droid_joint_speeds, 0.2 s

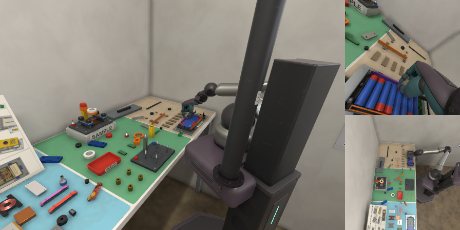R joints 87 79 85 121 -93 39 15, 481 -92 44, 8 3 -100, 91 40 8, 0, tips 15 38 124, 16 56 126, 7 45 63, -10 43 56, -22 42 51. Torso joints 617. Base. Camera -301 518 487, 77 -50 -41, -52 -85 6

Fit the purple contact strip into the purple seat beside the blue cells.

[-0.30, -0.20, 0.02, -0.24, 0.40, 0.39, -0.08, 0.96, -0.001, -0.015, 0.000, 0.000, 0.012, 0.001, 0.000, -0.015, 0.021, 0.001, -0.016, 0.016, -0.003, 0.004, 0.012, 0.000, 0.000, 0.000, 0.00]
